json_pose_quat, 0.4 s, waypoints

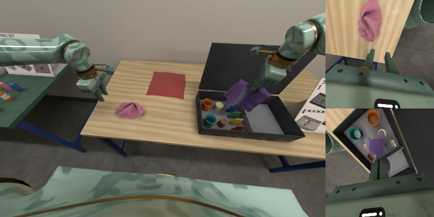R 507 -362 269, 8 -1 -100, 93 -36 8, 4. L 440 316 220, 0 0 -100, -100 3 0, 30. Base. Head 5 55. Camera 124 6 606, 57 5 -82, 9 -100 0
{"right": {"position": [0.507, -0.362, 0.269], "rotation": [0.028, 0.825, 0.564, 0.029], "gripper": 0.004}, "left": {"position": [0.440, 0.316, 0.220], "rotation": [0.000, 0.698, -0.716, 0.001], "gripper": 0.030}, "base": [0.000, 0.000, 0.000], "head": [0.086, 0.961]}

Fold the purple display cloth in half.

{"right": {"position": [0.518, -0.437, 0.266], "rotation": [0.041, 0.773, 0.632, 0.037], "gripper": 0.000}, "left": {"position": [0.441, 0.316, 0.220]}, "head": [0.085, 0.960]}
